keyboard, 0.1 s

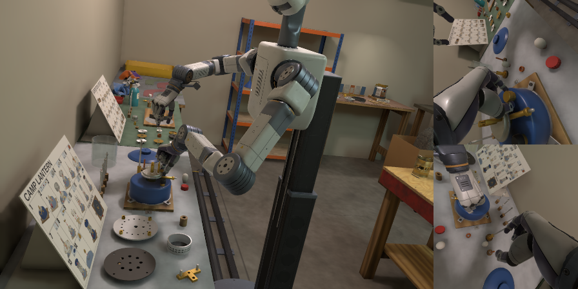R -157 475 1536, 0 100 0, -60 0 -80, 27, tips 15 18 124, 15 77 126, 6 44 74, -10 40 66, -22 39 60. L -119 619 1362, -34 93 -12, 32 -1 -95, 13, tips 15 -28 124, 15 -66 125, 7 -44 63, -10 -42 56, -22 -42 51. Base. Camera 1538, 5 33 94, 99 -15 0

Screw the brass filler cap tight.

L> a1 q9 z3
